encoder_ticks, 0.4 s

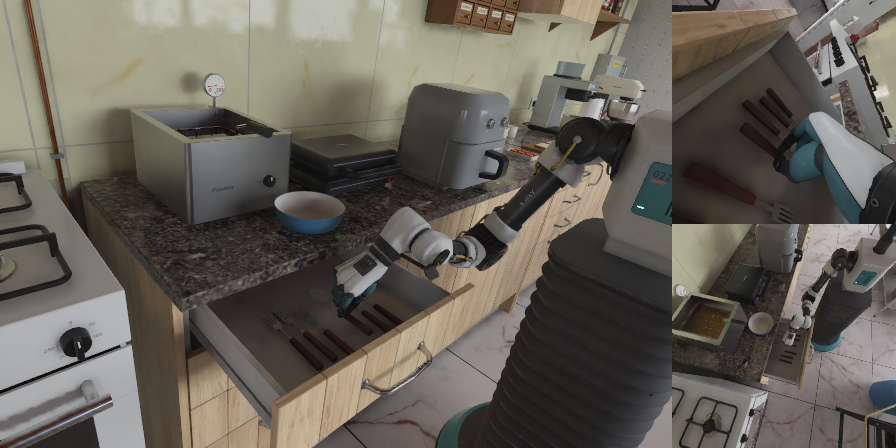R joints 14 21 104 6 -74 0, 513 -386 37, 3 -26 -96, 100 -1 4, 1, tips 15 35 124, 16 58 126, 6 45 64, -10 42 57, -22 41 52. Torso joints 297. Camera 1051 79 577, -65 -63 -43, -73 67 11
2210,2289,3229,2116,1201,2050,1,15,35,124,16,58,126,6,45,64,-10,42,57,-22,41,52,297

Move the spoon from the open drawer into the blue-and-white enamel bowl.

2297,2250,3332,2090,1013,2026,0,17,45,122,18,47,123,6,45,64,-10,42,57,-21,41,52,297
